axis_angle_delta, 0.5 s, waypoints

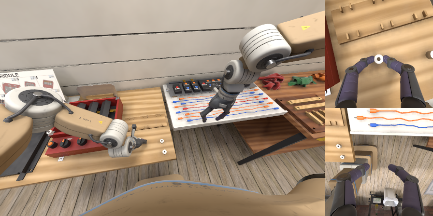R 327 -272 1049, -1 1 -100, -1 -100 -1, 45, tips 0 -31 146, 0 30 146. L 367 83 856, 48 -13 -87, -25 -97 0, 16, tips 0 16 146, 0 -16 146. Base. Camera 93 -13 1456, 63 -10 -77, -15 -99 0

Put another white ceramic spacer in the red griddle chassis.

right position: 0.0 0.0 0.0; rotation: -0.09 0.09 -0.99 0.6; gripper: 4.5; thumb: 0.0 0.0 0.0; index: 0.0 0.0 0.0
left position: 0.0 0.0 6.3; rotation: 0.76 0.65 0.04 0.4; gripper: 0.0; thumb: 0.0 -0.9 -0.4; index: 0.0 1.4 -0.5
base: 0.0 0.0 0.0
